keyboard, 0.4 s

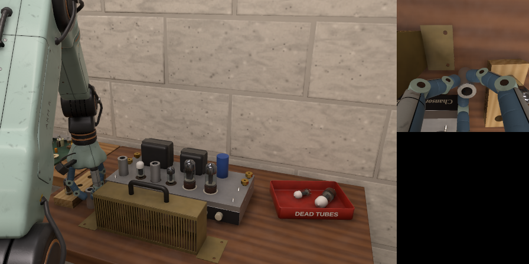R -280 484 789, 0 100 1, -63 0 77, 20, tips 0 -13 145, 18 3 146, -19 12 147. Base. Camera 1408, 0 37 93, 100 0 0

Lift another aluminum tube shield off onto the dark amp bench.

> z13 thumb 0 -10 2 index 7 7 1 middle -10 1 1
